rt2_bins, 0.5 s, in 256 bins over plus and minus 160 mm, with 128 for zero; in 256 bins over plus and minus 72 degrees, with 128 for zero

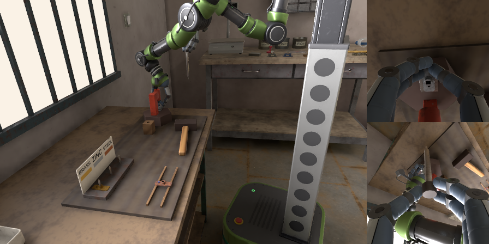R 469 42 1124, 13 37 -92, -92 40 2, 13, tips 0 -15 146, 12 16 146, -12 15 146. L 561 159 874, -3 10 -99, -99 -14 1, 0, tips 0 10 145, 12 -2 144, -12 -11 146. Base. Camera -143 1094 1300, 48 -77 -42, -86 -51 -6

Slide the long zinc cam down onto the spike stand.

0 128 128 128 128 128 128 254 128 128 128 128 128 128 128 128 128 130 123 133 127 126 128 255 128 127 127 128 130 128 128 128 128 128 128 128
